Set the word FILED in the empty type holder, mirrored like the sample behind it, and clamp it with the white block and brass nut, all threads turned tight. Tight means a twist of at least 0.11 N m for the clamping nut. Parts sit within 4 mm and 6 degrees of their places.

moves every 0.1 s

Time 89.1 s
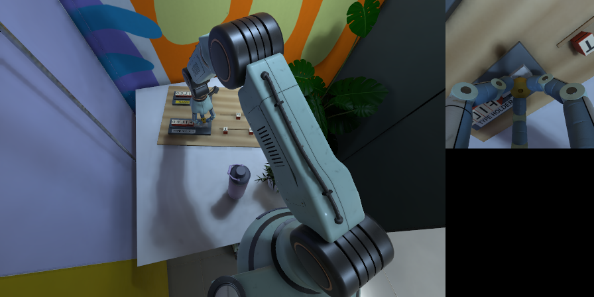C563 R476678380500600501532501405018t500483646i515509646m485508646e509556327 E488563

hold
hold
Rm513494494
R500500500
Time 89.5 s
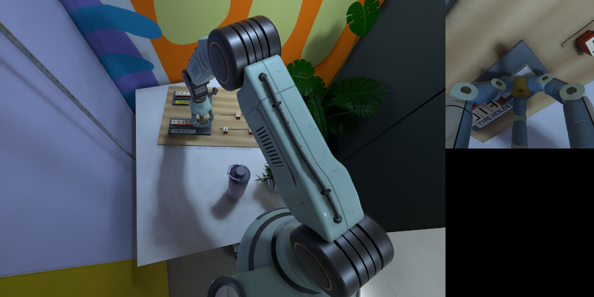C563 R475679380499600501532501405018t500483646i515509646m485508646e508557327 E488563

R500501500
R499503500500499499500
R499504500
R500504500
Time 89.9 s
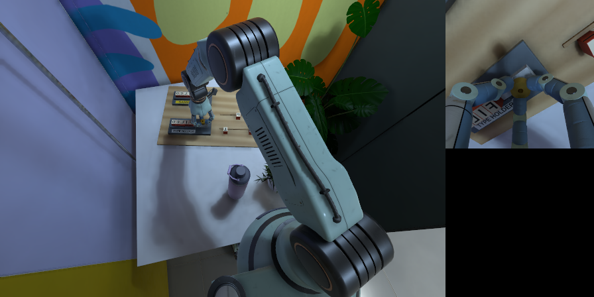C563 R475681380500600501533501406018t500483646i515509646m485509646e508558327 E488563

R501503499
R501502498
R501503498
hold
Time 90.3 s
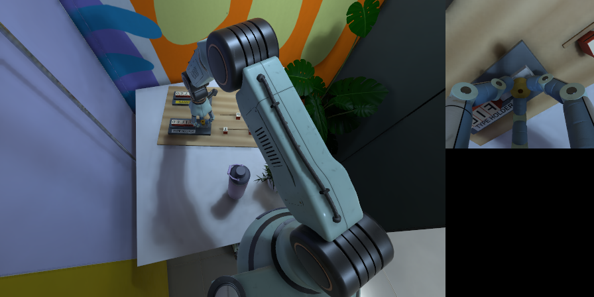C563 R475681380500600501533501406018t500483646i515509646m485509646e507558327 E488563

R500504500
R500506500
R500506499
hold
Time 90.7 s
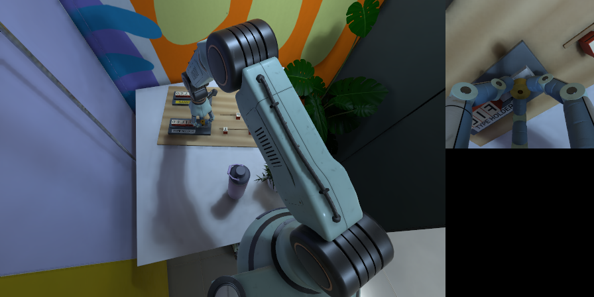C563 R475682380500600501533501406018t500483646i515509645m485509646e507558327 E488563

hold
R501499499
R501494499500500500500
R500494500
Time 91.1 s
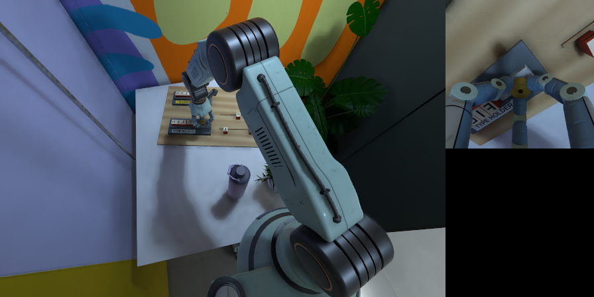C563 R476681379500600501533501406018t500483646i515509646m485509646e508557327 E488563

hold
hold
hold
R499502501
R499504502499501500500
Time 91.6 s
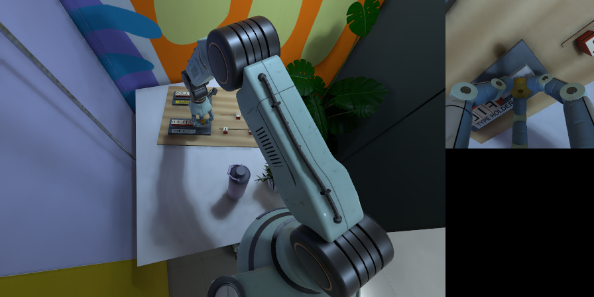C563 R475680380500600501533501406018t500483646i515509646m485509646e508557327 E488563

R500504501
R500503500
R501502499
R501502498
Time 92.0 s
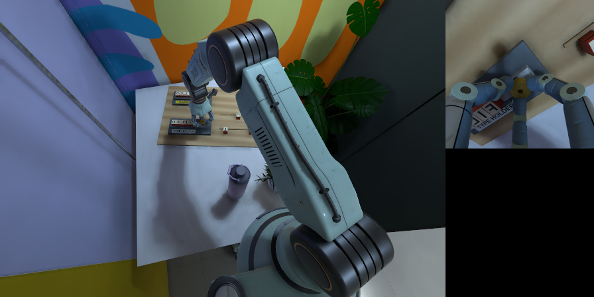C563 R475681380500600501532501405018t500483646i515509646m485509646e507558327 E488563

R501503499
R500503500i487495494m514494493
R500505500
R500506500
